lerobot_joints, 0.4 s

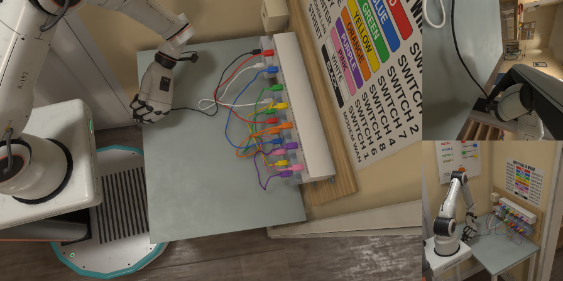R joints -35 48 104 -156 -101 -34, 310 172 49, -72 3 -69, -4 -100 -1, 0, tips 19 53 176, 23 85 178, 9 63 90, -14 60 80, -31 59 73. Torso joints 556. Camera 451 -270 920, 7 32 -95, 97 -24 -1
{"j1.pos": -34.8, "j2.pos": 48.4, "j3.pos": 103.6, "j4.pos": -156.1, "j5.pos": -101.1, "j6.pos": -33.5, "grip.pos": 0, "thumb_x.pos": 18.5, "thumb_y.pos": 52.9, "thumb_z.pos": 176.4, "index_x.pos": 22.8, "index_y.pos": 84.9, "index_z.pos": 178.0, "middle_x.pos": 9.3, "middle_y.pos": 63.3, "middle_z.pos": 90.2, "ring_x.pos": -14.4, "ring_y.pos": 60.3, "ring_z.pos": 80.2, "little_x.pos": -31.0, "little_y.pos": 59.0, "little_z.pos": 73.0, "t1.pos": 555.9}

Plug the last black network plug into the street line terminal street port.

{"j1.pos": -24.2, "j2.pos": 41.1, "j3.pos": 106.9, "j4.pos": -141.8, "j5.pos": -100.5, "j6.pos": -22.5, "grip.pos": 0, "thumb_x.pos": 19.0, "thumb_y.pos": 63.8, "thumb_z.pos": 173.2, "index_x.pos": 23.9, "index_y.pos": 73.3, "index_z.pos": 174.0, "middle_x.pos": 9.4, "middle_y.pos": 64.1, "middle_z.pos": 89.5, "ring_x.pos": -14.6, "ring_y.pos": 61.2, "ring_z.pos": 79.4, "little_x.pos": -31.0, "little_y.pos": 59.0, "little_z.pos": 72.2, "t1.pos": 555.9}
